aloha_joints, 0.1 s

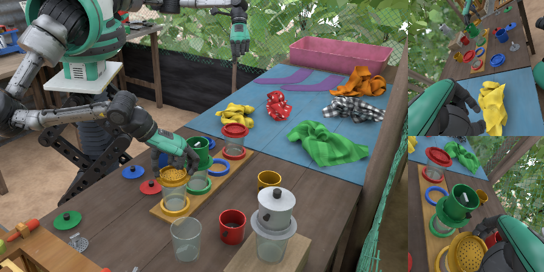R joints -33 41 40 120 66 -67 -21, 343 -441 131, 0 0 -100, 97 24 0, 68, tips 15 6 125, 23 87 126, 6 91 126, -10 42 56, -22 41 51. L joints 73 52 -67 84 109 -77 -64, 507 196 221, 0 0 -100, 0 100 0, 5, tips 15 -32 124, 15 -61 125, 6 -44 74, -10 -40 66, -21 -39 60. Torso joints 298. Base. Camera 470 -1146 649, -6 86 -51, 100 6 -1
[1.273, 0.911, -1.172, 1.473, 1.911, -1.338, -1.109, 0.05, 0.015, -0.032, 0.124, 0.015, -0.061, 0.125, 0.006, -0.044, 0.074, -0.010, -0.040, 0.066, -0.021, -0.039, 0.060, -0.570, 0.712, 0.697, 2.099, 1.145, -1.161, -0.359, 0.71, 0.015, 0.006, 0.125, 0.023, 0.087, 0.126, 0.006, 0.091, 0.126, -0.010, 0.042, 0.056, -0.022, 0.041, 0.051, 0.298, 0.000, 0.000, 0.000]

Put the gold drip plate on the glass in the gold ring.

[1.273, 0.911, -1.172, 1.473, 1.911, -1.338, -1.109, 0.05, 0.015, -0.033, 0.124, 0.015, -0.062, 0.125, 0.006, -0.044, 0.074, -0.010, -0.040, 0.066, -0.021, -0.039, 0.060, -0.571, 0.702, 0.678, 2.083, 1.134, -1.138, -0.375, 0.55, 0.015, 0.019, 0.125, 0.023, 0.083, 0.126, 0.006, 0.082, 0.124, -0.010, 0.042, 0.057, -0.021, 0.041, 0.051, 0.298, 0.000, 0.000, 0.000]
